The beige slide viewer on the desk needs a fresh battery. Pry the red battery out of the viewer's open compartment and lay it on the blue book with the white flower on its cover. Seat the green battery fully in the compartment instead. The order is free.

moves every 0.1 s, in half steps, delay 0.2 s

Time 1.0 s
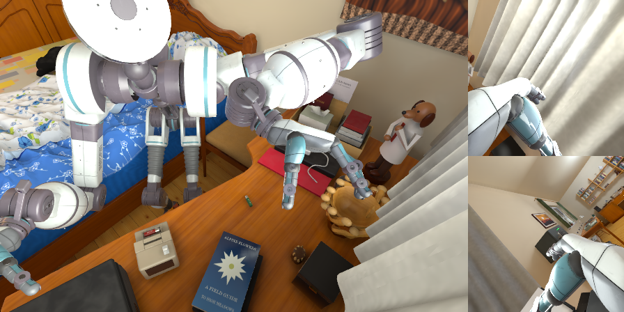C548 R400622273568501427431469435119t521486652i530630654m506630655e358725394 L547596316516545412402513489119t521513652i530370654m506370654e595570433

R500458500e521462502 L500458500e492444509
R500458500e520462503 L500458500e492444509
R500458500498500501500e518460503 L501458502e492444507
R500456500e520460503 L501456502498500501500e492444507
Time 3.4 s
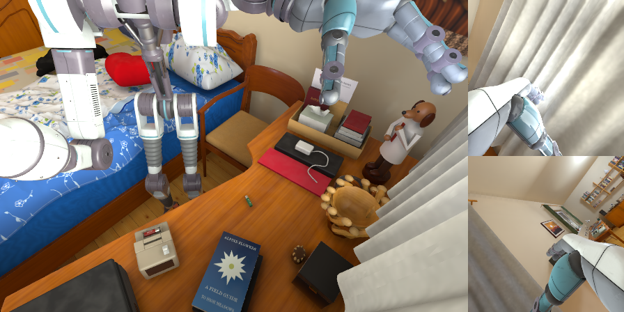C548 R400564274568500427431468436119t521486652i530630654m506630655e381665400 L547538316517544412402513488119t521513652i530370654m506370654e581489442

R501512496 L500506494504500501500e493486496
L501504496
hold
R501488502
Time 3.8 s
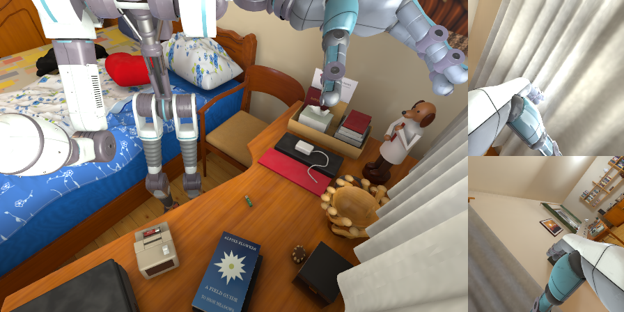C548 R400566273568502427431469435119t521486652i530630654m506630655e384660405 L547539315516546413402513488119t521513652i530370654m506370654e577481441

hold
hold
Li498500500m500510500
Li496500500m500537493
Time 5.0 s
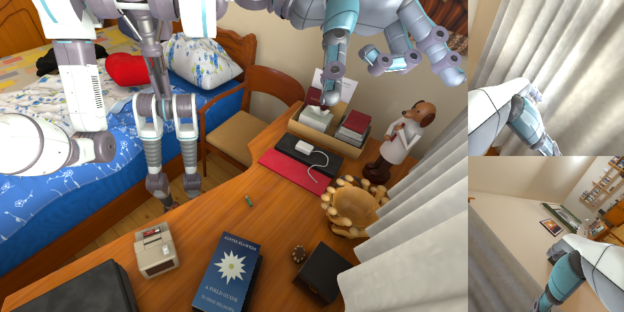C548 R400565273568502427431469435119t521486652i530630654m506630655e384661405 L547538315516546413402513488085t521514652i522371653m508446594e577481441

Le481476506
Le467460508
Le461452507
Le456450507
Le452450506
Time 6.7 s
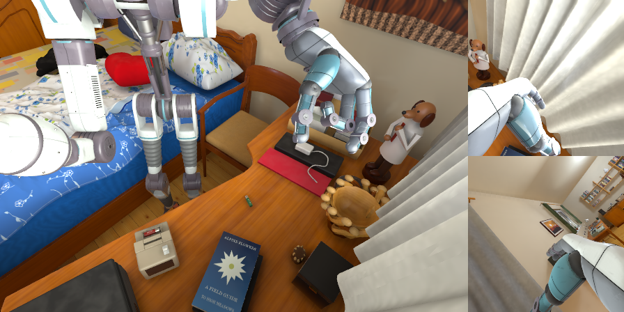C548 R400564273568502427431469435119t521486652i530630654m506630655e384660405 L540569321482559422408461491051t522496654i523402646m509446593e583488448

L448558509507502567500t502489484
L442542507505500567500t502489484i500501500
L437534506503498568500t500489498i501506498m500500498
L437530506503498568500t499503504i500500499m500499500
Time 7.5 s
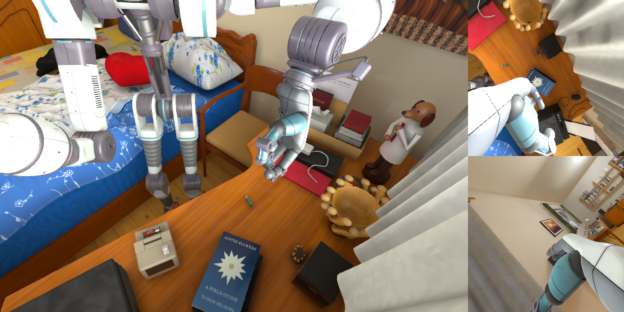C548 R400565273568502427431469435119t521486652i530630654m506630655e384660405 L516592325437524426481403485030t523477641i525409635m508445593e604541456

L466498477500482571500
L476486474499480567500
L480492475502480562500
L478496475504478563500
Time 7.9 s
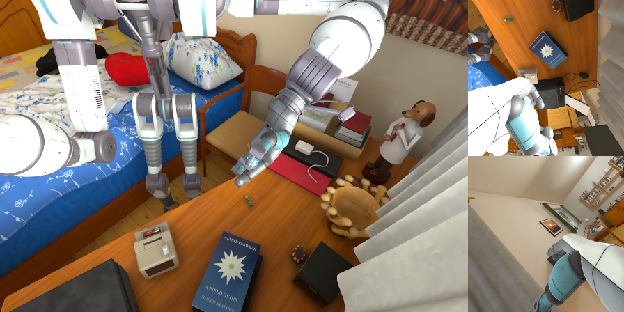C548 R400564273568502427431469435119t521486652i530630654m506630655e384661404 L506592322441494420529405486029t524476634i525407635m508446593e604550457

L481504472505476561500
L485516471509474560500
L493528471513472557500
L500538471516470556500
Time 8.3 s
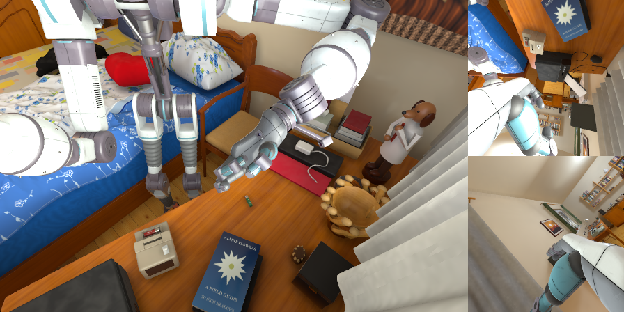C548 R400564273568502427431469435119t521486652i530630654m506630655e384660404 L503590316462474411570429492029t524476633i525407635m509446593e604568456

L502546470520468555500
L502550470522468554500
L496554472523468550500
L489564478528470546500
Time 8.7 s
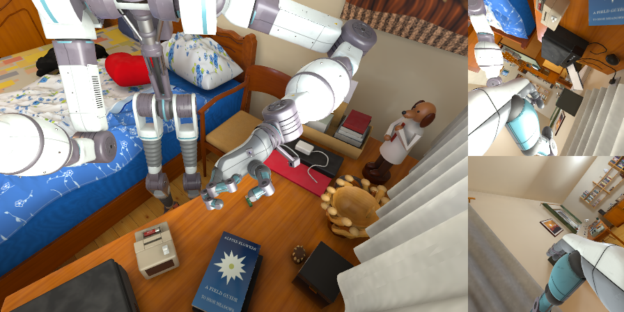C548 R400564273568502427431469435119t521486652i530630654m506630655e384660404 L503598309494475403593464504029t524476633i525407635m508446593e600584452

L474574489533474542500
L462588499537476539500
L452598506540478536500
L445602510543482533500
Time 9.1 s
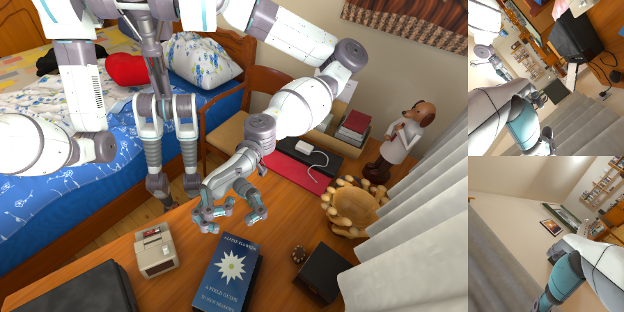C548 R400564273568502427431469435119t521486652i530630654m506630655e385660404 L503609305519494402598492519029t524476633i525407635m509446593e596596444

L441602513544484531500
L440598516544484531500
L435590526545488526500
L427576536544494521500e467532458
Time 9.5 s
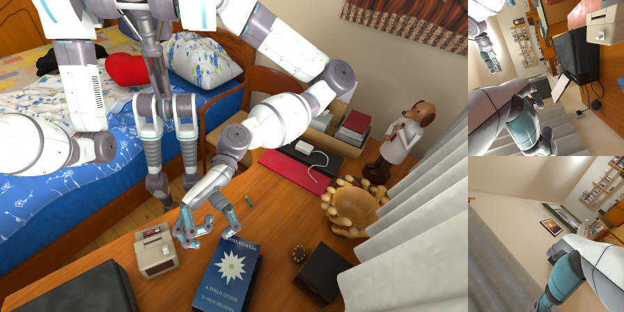C548 R400564273568502427431469435119t521486652i530630654m506630655e385660404 L491634307531533411593511536029t524476633i525407635m509446593e588610436

L418564547542500515500e468524455
L411558558541504513500e466524456
L408554563541506511500
L408552563541508511500
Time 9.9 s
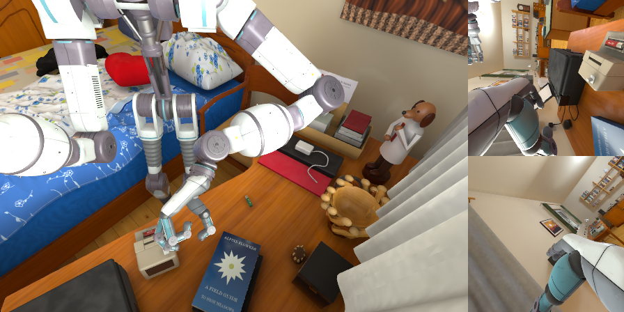C548 R400564273568502427431469435119t521486652i530630654m506630655e384660404 L476653315528563428589512545029t524476633i525407635m509446593e580618427

L407552561541508511500
L411552558539508511500
L418548553536506510500
L430540546531506507500
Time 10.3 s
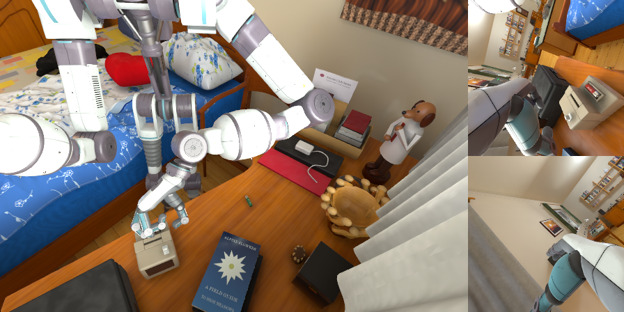C548 R400564273568502427431469435119t521486652i530630654m506630655e385660404 L455665329519583448590506543029t524476633i525407635m509446593e571625419

L449530532523504506500
L468518520514502504500
L486508510507502502500
hold
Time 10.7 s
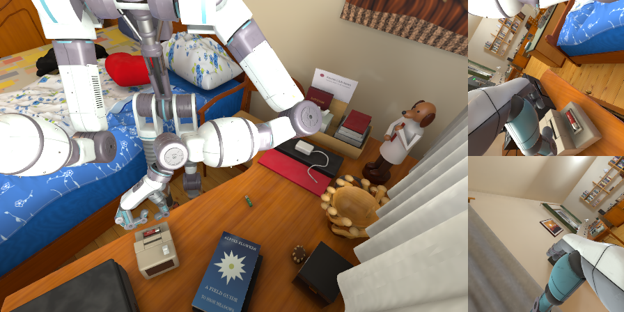C548 R400564273568502427431469435119t521486652i530630654m506630655e385660404 L440674339513593467592502540029t524476633i525407635m509446593e562632413

hold
hold
L501510502
L503522503
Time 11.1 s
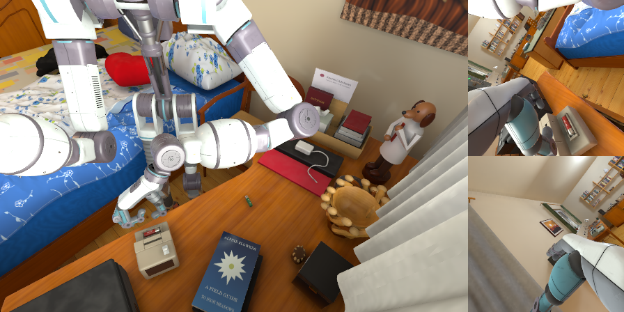C548 R400564273568502427431469435119t521486652i530630654m506630655e384660404 L438675341511594469592502539029t524476633i525407635m509446593e560632412

L504538505501498502500
L506548505
L504552505
L504548505e501508512
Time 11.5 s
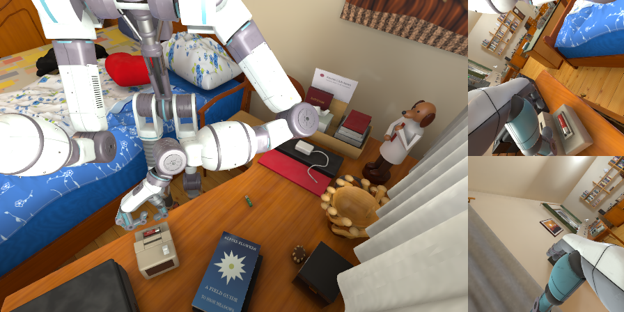C548 R400564273568502427431469435119t521486652i530630654m506630655e384660405 L439681341511595470592502540029t524476633i525407635m509446593e561634414

L503536503
L502524501
hold
hold
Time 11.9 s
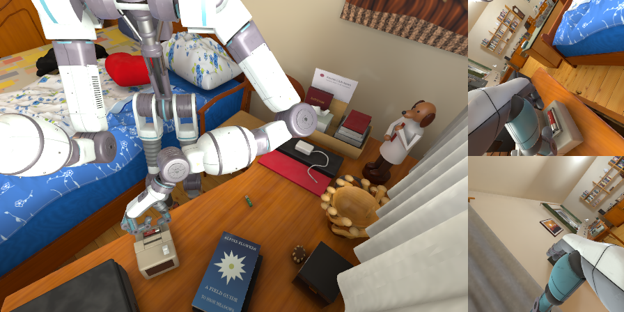C548 R400564273568502427431469435119t521486652i530630654m506630655e384661404 L439690342511595470592502540029t524476633i525407635m509446593e561636417

L500500500
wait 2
L501504502
L502508506
L502510506
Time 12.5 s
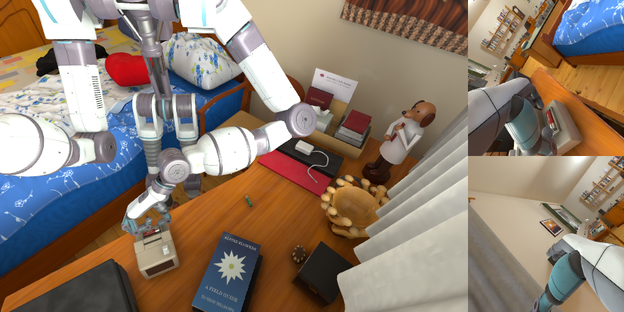C548 R400564273568502427431469435119t521486652i530630654m506630655e384661404 L439691342511595470592502540029t524476633i525407635m509446593e561636418

L502510501
L501512498
L499512498
L500512500
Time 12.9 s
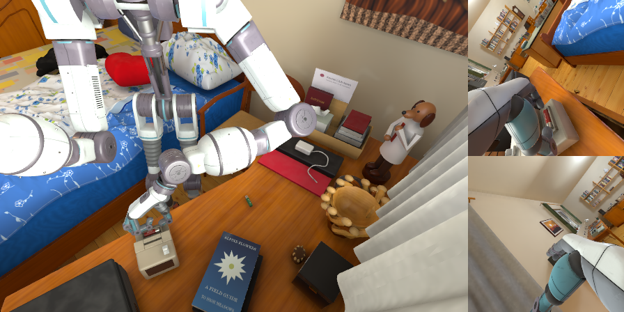C548 R400564273568502427431469435119t521486652i530630654m506630655e384661404 L440693343511595470592502540029t524476633i525407635m509446593e561636419

L500512500
L500512500
L500500500
hold
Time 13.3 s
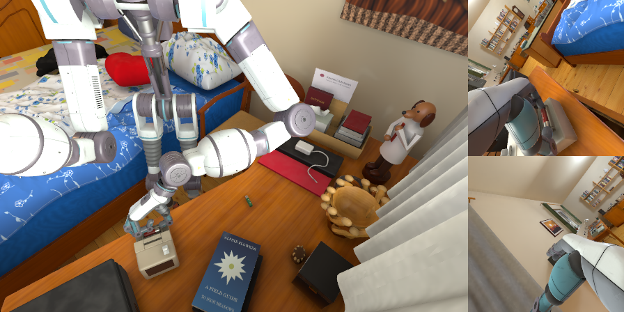C548 R400564273568502427431469435119t521486652i530630654m506630655e384661404 L440695343511595469592503540029t524476633i525408634m509446593e560637419

hold
hold
hold
hold
L500500500
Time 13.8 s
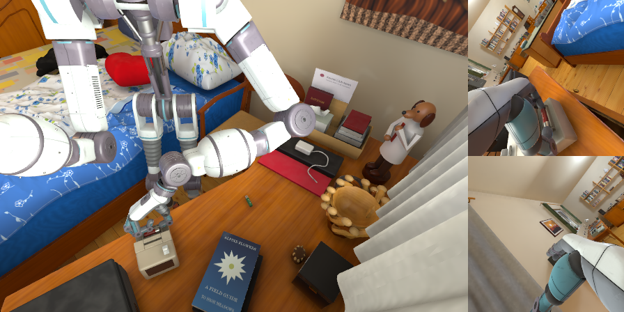C548 R400564273568502427431469435119t521486652i530630654m506630655e384661404 L440695343511595470592502540029t524476633i525408635m509446593e560637419

L500498500i499499501
L500496500
L499496496
L498498492i500501499
L498502492
L499508496
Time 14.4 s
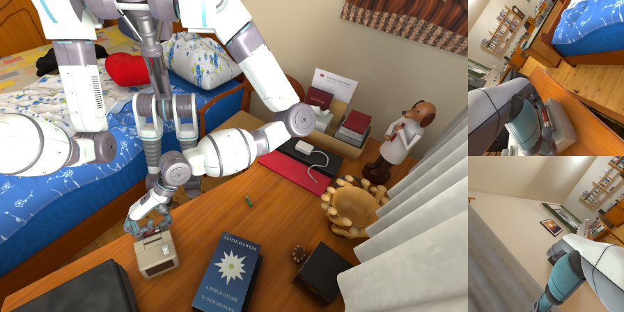C548 R400564273568502427431469435119t521486652i530630654m506630655e384661404 L440694343511595470592502540030t524476633i524407636m509446593e560637419

L500512500
L501512502
L500500500i500499501
hold
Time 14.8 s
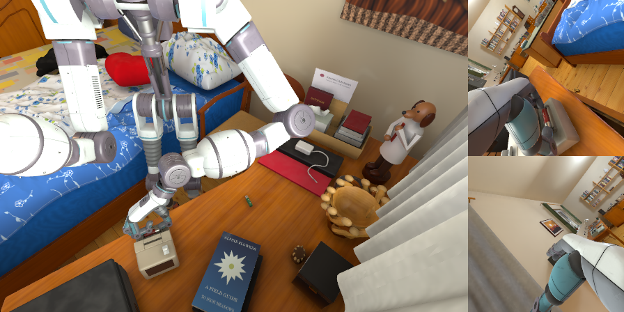C548 R400564273568502427431469435119t521486652i530630654m506630655e384661404 L439695342511595469592503540029t524476633i525408634m509446593e560637419

hold
L500500500
hold
Li499499501
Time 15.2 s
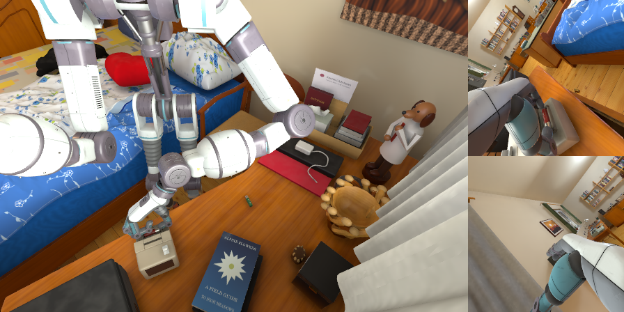C548 R400564273568502427431469435119t521486652i530630654m506630655e384661404 L439695342511595470592503540029t524476633i525408635m509446593e560637419

L500500500
L500498500i500500501
L500498500t500497500i500504500
Lt500493500i501507500
Lt500490500i501510499
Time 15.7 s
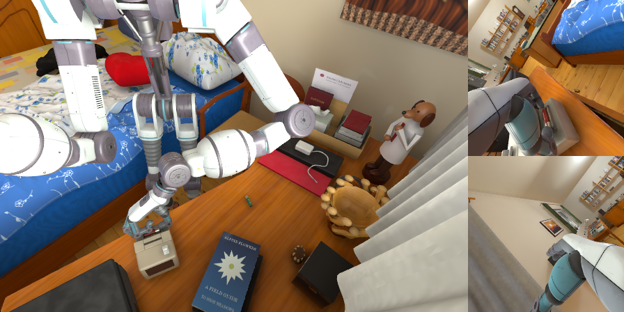C548 R400564273568502427431469435119t521486652i530630654m506630655e384661404 L439695342511595470592503540029t524476633i524407635m509446593e560637419

Lt501495499i501504498m500500499
Lt501488496i502511495m500500496
Lt502480492i503519491
Lt502478492i504520491m500500496
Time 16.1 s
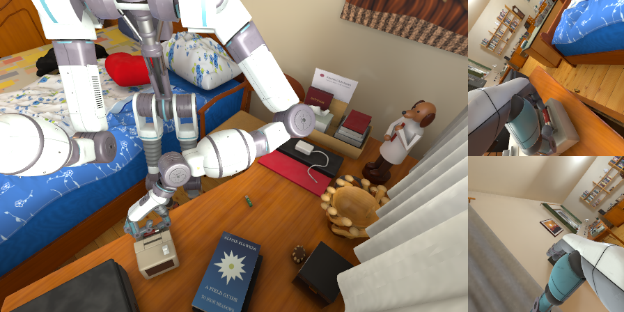C548 R400564273568502427431469435119t521486652i530630654m506630655e384661404 L439694342511595470592502540024t524473634i525411636m509446593e560637419

Lt502477492i504522491m500500496
Lm500500496
Lm500500496
Lm500500496
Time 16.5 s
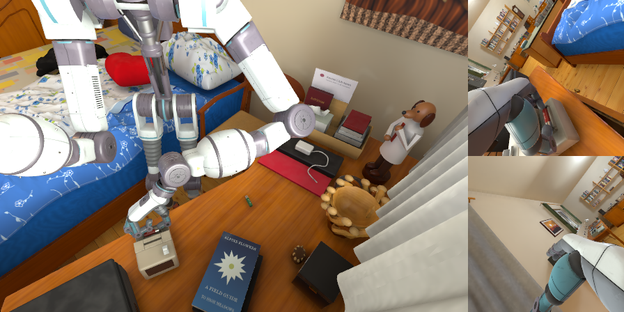C548 R400564273568502427431469435119t521486652i530630654m506630655e384661404 L439694342511595470592502540024t524472634i525411635m509445588e560637419

L500500500501500498500
L498500501504500493500m500500496
L498498499506500486500
L496496499509500481500
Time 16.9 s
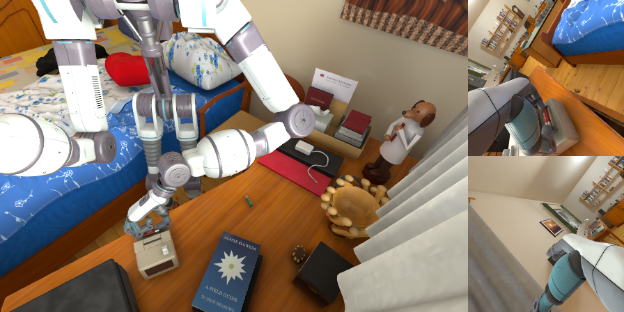C548 R400564273568502427431469435119t521486652i530630654m506630655e384661404 L439694342511595470592502540024t524472634i525411636m509445583e560637418

L495496497510500478500t502476490m500499498
L495496497510500476500
L496494499510500476500
L496494499510498476500
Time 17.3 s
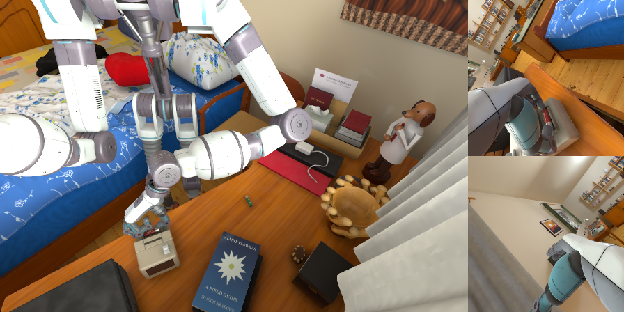C548 R400564273568502427431469435119t521486652i530630654m506630655e385661404 L439694342523594475591489540024t525473635i525412635m509445580e555638412

L495494497510498476500
L493494498512500478500
L495492497509500483500t501480492i503518493
L498488499t500484494i502514495
